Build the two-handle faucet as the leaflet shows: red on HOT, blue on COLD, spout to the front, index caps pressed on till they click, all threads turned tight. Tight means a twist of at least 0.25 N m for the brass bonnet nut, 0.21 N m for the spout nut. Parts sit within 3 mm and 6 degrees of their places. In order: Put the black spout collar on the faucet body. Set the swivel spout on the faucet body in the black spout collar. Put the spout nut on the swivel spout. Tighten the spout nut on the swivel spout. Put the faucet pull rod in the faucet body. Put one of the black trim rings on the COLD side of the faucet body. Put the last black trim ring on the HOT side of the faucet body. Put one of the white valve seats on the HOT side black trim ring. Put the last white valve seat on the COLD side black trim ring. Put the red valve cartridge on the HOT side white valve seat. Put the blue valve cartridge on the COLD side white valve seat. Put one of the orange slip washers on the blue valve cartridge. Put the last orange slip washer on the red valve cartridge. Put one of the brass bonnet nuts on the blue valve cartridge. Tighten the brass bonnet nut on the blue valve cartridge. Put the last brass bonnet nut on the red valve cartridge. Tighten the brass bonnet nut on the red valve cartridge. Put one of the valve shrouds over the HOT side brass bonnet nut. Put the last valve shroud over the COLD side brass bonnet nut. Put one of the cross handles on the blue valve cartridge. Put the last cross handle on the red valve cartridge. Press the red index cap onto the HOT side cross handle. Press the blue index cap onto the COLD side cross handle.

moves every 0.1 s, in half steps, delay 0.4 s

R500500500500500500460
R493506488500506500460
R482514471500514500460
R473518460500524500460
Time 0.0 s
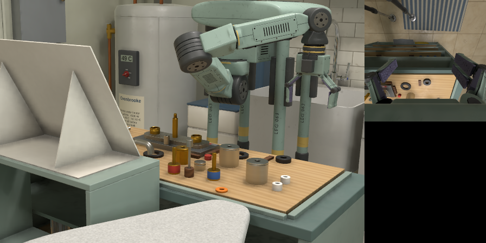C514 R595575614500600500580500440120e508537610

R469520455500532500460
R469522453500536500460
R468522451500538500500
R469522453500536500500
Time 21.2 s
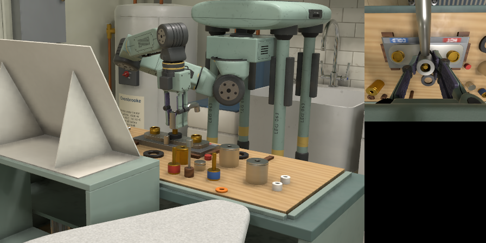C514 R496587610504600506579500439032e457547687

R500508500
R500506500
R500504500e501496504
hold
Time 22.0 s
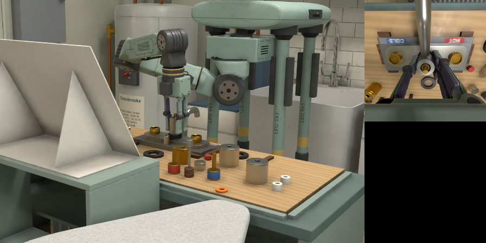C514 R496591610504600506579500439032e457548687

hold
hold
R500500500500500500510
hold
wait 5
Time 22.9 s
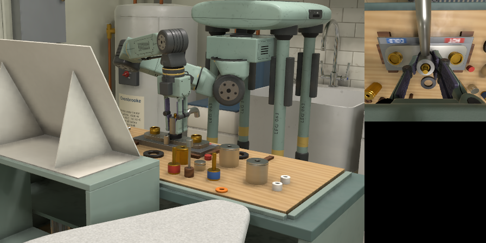C514 R496591610504600506579500439032e457548687

hold
hold
hold
R500478500498500501500
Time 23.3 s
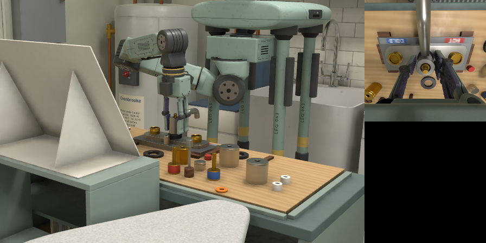C514 R496591610504600506579500439042e457548687

R500454500
R500436500497500503500
R502434499497500503504
R504434489
R509442472498498501500
R518472442497494503500
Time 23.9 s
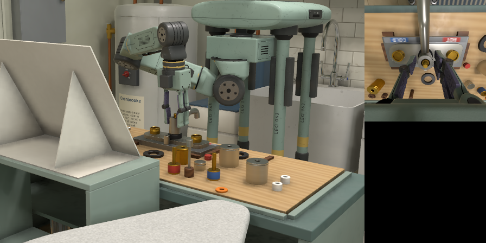C514 R496582610503600505579500439042e458544687

R525502416497494503500e514480422
R526522405497494503500
R526530405497494503500
R526534407497494503500
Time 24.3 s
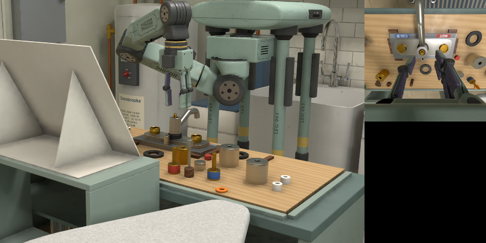C514 R498571606502600503580500440046e460539684

R529536405496494501500
R527536406496494501500
R527536406496494501500
R525540410498494501500
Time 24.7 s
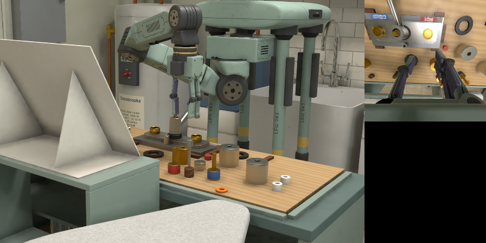C514 R503575586501600502582501443046e463537666

R523544417498494501500
R516546443
R510544471497498500500
R502528490
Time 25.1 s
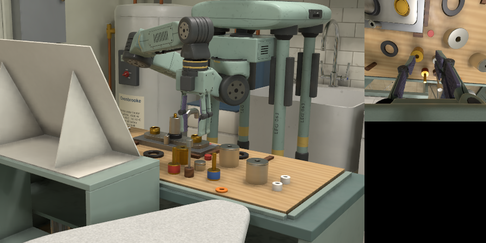C514 R510584564500600501585500448046e470541643

R500510497
hold
hold
hold
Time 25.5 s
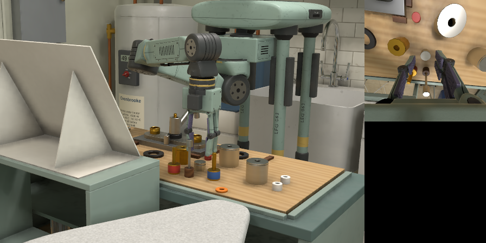C514 R512592556500600501586500449046e473544636

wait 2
R499518498
R497536500
R497542500
R499536498
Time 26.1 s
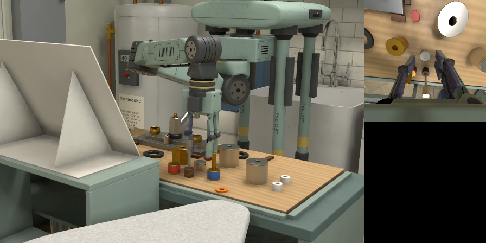C514 R512592556500600500586500449046e473545636

R500520500
hold
R500500500
R500500500500500500473
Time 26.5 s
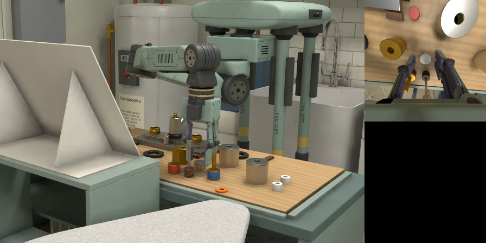C514 R512598556500600500586500449046e472548636

hold
hold
hold
hold
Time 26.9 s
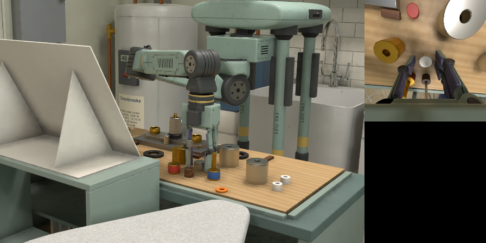C514 R512601556500600500586500449046e471549636

hold
hold
hold
hold
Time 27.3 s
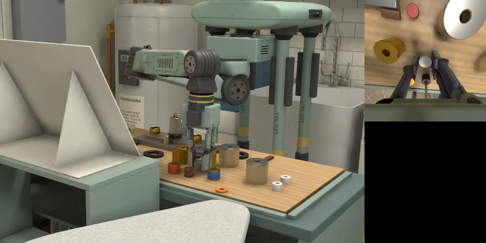C514 R512601556500600500586500449029e471549636

hold
R500476500500498500500
R498450504500494500500
R495430517500488500500
R491426533500484500500
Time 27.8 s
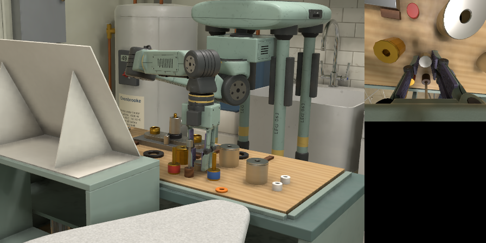C514 R512601556500600500586500449028e471549636

R486434555500482500500
R478448574501480502500
R475460584503478500500e473482571
R475464590502478499500
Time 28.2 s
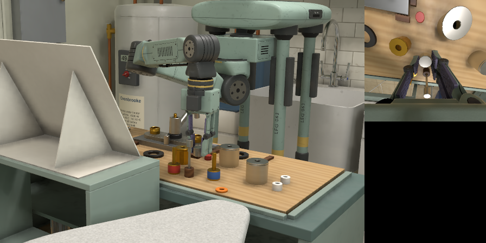C514 R511590558500600500589500455028e472545638

R475466590502480499500
R472468589503480500500
R473468591503478500500
R472470592503478500500
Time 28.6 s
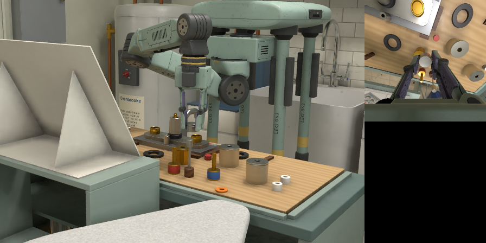C514 R506578577500600499596500471028e465540655

R473476594502480499500
R475488587502482499500e491504584
R482512561503486500500e499492572
R491528533503492500500e500500544
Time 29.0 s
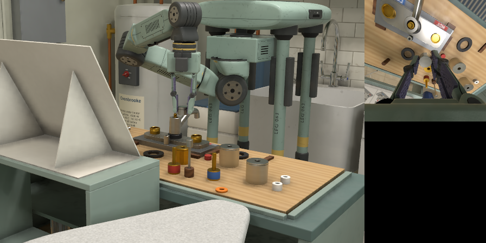C514 R501572594500600499599500485028e461540667

R497524513502496499500e498506517
hold
R500500500
hold
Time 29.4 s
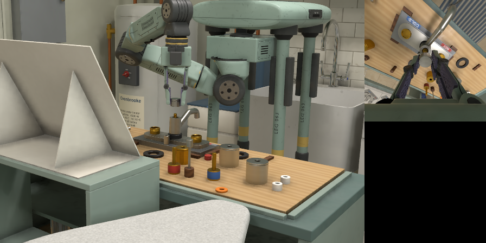C514 R496572610500600500600500497028e459542686

hold
hold
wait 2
R502504499
R502506499
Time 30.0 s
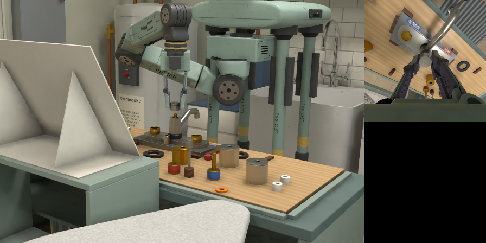C514 R496573610500600500600500497028e459542687

R500510500
R500510500
R500512500
R501512502
R501510502
R500506500
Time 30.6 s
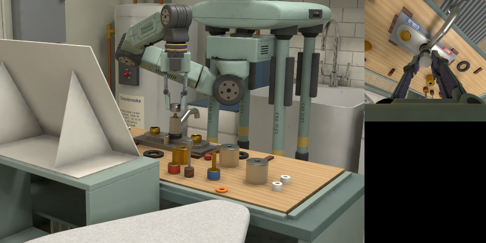C514 R496575610500600500600500497028e458543687

R500504500
hold
hold
R500502500500546500500
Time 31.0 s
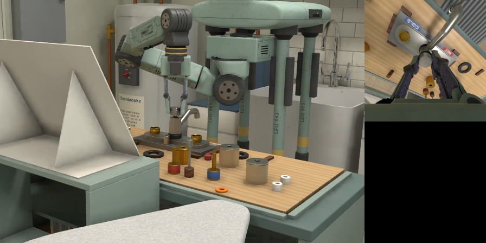C514 R496577610500600500600500497028e458544687

R500502500500592500500e523448525
R500502500500610500500
R500502500500610500500e518464516
R500502500500612500500e505490503
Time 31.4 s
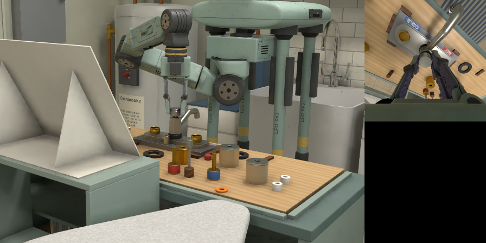C514 R496577610500600500599500485028e459543688

R500502500500610500500e502498499
R500502500500610500500e502498499
R500502500500610500500e497504497
R500502500502612499500e503496500
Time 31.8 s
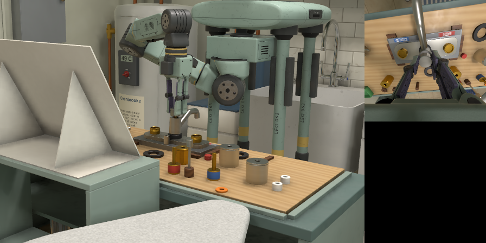C514 R496577610500600500564500423028e462535692

R500502500502610499500e505492503
R500502500500612500500e500500500
R500502500500610500500e497504497
R500502500500612500500e499500498
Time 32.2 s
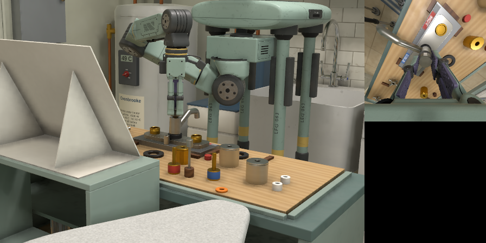C514 R496577610500600500477500403028e463534692

R500502500500610500500e502498499
R500502500502612499500e499504498
R500502500500612500500e497506497
R500502500500612500500e499502498
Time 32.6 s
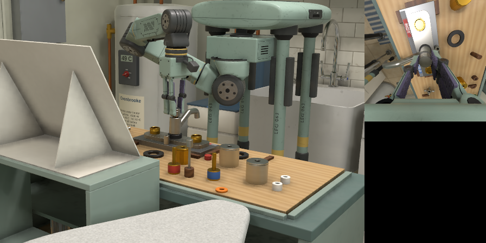C514 R496577610500600500413500451028e463534692

R498502501502612499500e500500500
R498502501500612500500e497504500
R498502501500612500500e496506498
R500502500500610500500e499502498
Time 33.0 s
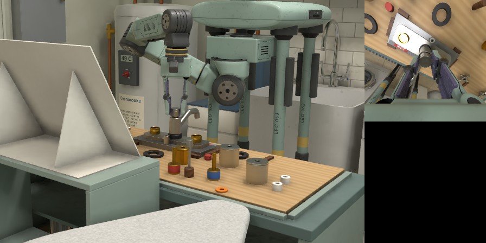C514 R496577610500600500402500521028e463534692

R500502500500612500500e501500502
R500502500499610498500e498504501
R498502501499612498500e502496506
R498502501500610500500e505492506
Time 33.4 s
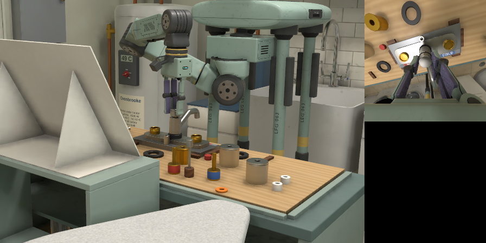C514 R496578610499600500459500591028e463534692

R500502500500604500500
R500502500500566500500e513478513
R500502500500524500500
hold
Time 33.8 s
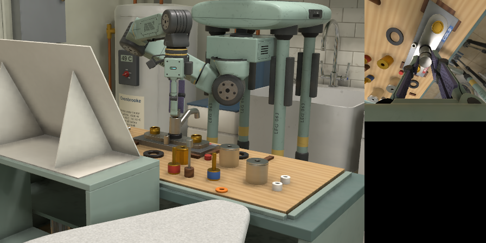C514 R496578610500600500529500596028e463534692

hold
R500500500500500500500
hold
hold
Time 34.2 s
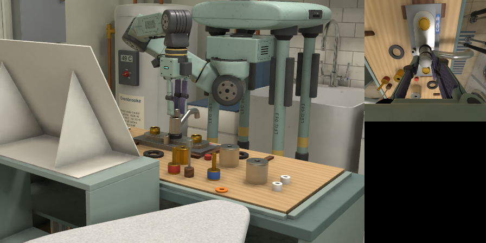C514 R496578610500600500564500576028e465530694

hold
R500500500500498500511
R498502501
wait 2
R500500500500484500500
R500500500500442500500
R500500500500408500500
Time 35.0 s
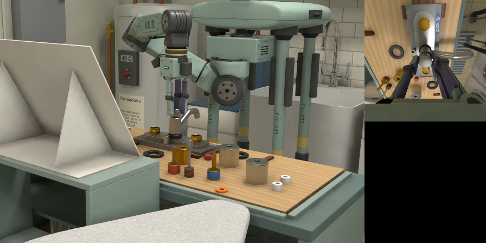C514 R496578610500600500564500577037e465530694

R500502500500394500500e469564471
R500502500500390500500
R500500500500392500500e489528486
R500500500500392500500e501496502
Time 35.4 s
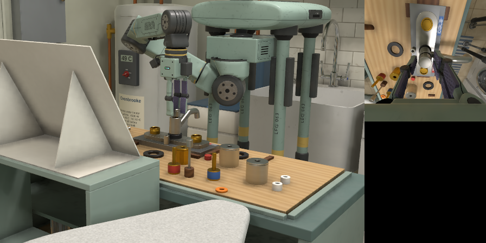C514 R496578610500600500548500588039e463533693

R500500500500392500500e500498500
R500500500500392500500e499502498
R500500500500392500500e501496502
R500500500500392500500e504490505
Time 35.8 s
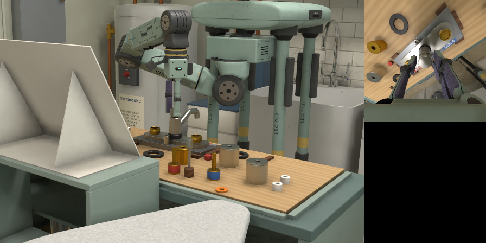C514 R496578610500600500461500592039e459543688

R500500500500390500500e499504498
R500500500500392500500e499504498
R500500500500392500500e501496502
R500500500500394500500e499502498
